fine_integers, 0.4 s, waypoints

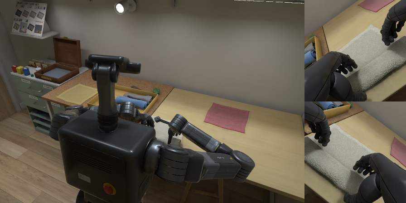R 449 -83 801, -3 17 -98, 99 15 0, 62, tips 15 8 124, 21 85 125, 4 85 125, -13 86 121, -28 88 109. L 453 57 801, -3 -18 -98, -99 16 0, 62, tips 15 -8 125, 21 -85 126, 4 -85 126, -13 -85 122, -27 -88 109. Base. Camera -392 -356 1602, 77 35 -54, 41 -91 -1
44927,-8329,80139,-19565,-22765,-1742,6167,1506,827,12431,2139,8496,12494,396,8493,12506,-1273,8594,12145,-2774,8767,10938,45299,5715,80078,19432,-22840,1715,6204,1488,-838,12455,2126,-8545,12573,383,-8540,12556,-1299,-8538,12200,-2735,-8806,10917,0,0,0

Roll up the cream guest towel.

43386,-8447,79516,-19233,-22178,-721,6187,1512,822,12432,2135,8516,12494,400,8512,12509,-1270,8614,12146,-2757,8710,10940,43807,5846,79499,19064,-22218,797,6217,1495,-840,12456,2122,-8565,12572,387,-8560,12559,-1295,-8557,12201,-2720,-8734,10921,-14,39,2
